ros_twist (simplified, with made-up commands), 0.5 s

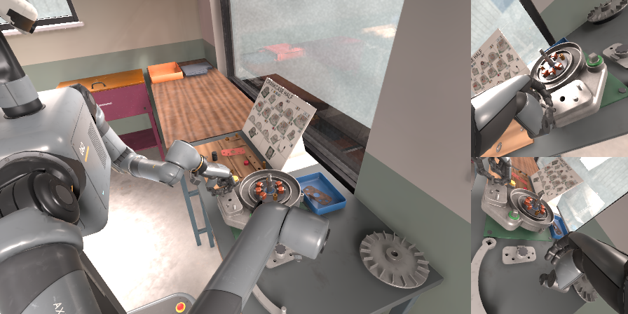R 532 -252 133, 1 -2 -100, 66 75 -1, 30, tips 17 24 123, 26 70 125, 6 70 124, -13 41 66. L 426 62 96, -1 0 -100, -99 -14 1, 0, tips 17 -36 108, 25 -55 110, 6 -44 67, -13 -41 60. Base. Camera 286 -575 702, 24 78 -58, 93 -35 -8

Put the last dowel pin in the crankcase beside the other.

right_twist: {linear: {x: 0.000, y: 0.000, z: 0.000}, angular: {x: 0.00, y: 0.00, z: 0.00}}
right_gripper: {position: 0.030}
right_thumb: {thumb_x: 0.000, thumb_y: 0.000, thumb_z: 0.000}
right_index: {index_x: 0.000, index_y: 0.000, index_z: 0.000}
right_middle: {middle_x: 0.000, middle_y: 0.000, middle_z: 0.000}
right_ring: {ring_x: 0.000, ring_y: 0.000, ring_z: 0.000}
left_twist: {linear: {x: 0.001, y: -0.001, z: -0.005}, angular: {x: 0.00, y: 0.00, z: 0.00}}
left_gripper: {position: 0.000}
left_thumb: {thumb_x: -0.002, thumb_y: 0.002, thumb_z: 0.000}
left_index: {index_x: 0.000, index_y: 0.000, index_z: -0.002}
left_middle: {middle_x: 0.000, middle_y: 0.000, middle_z: 0.000}
left_ring: {ring_x: 0.000, ring_y: 0.000, ring_z: 0.000}
cmd_vel: {linear: {x: 0.000, y: 0.000}, angular: {z: 0.000}}
